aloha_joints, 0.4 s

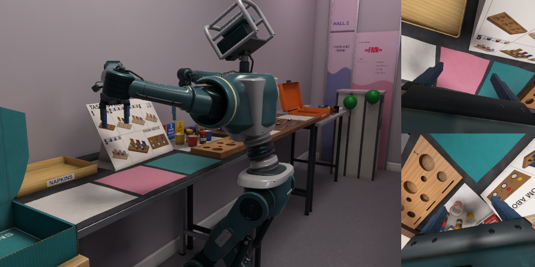R joints 101 44 -87 112 -79 96 -76, 410 -162 1015, 0 0 -100, 59 81 0, 102. L joints 110 55 -97 101 -76 98 -133, 452 268 1044, 0 0 -100, 0 -100 0, 110. Torso joints 366. Base. Camera -527 1252 1263, 51 -84 -19, -86 -52 0
[1.927, 0.955, -1.685, 1.765, -1.335, 1.705, -2.327, 1.00, 1.759, 0.774, -1.527, 1.948, -1.378, 1.683, -1.327, 0.93, 0.366, 0.000, 0.000, 0.000]

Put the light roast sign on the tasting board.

[1.928, 0.954, -1.684, 1.764, -1.334, 1.707, -2.327, 1.00, 1.784, 0.797, -1.565, 1.913, -1.375, 1.668, -1.089, 0.85, 0.365, 0.000, 0.000, 0.000]
